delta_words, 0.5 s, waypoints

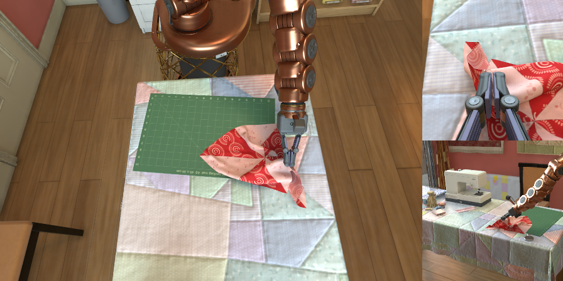R 170 679 237, -3 64 -77, -100 1 4, 1. Camera 759, -7 91 41, 100 7 0

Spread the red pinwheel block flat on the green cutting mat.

R right 13 down 35 away 25 tipleft 1 open 30
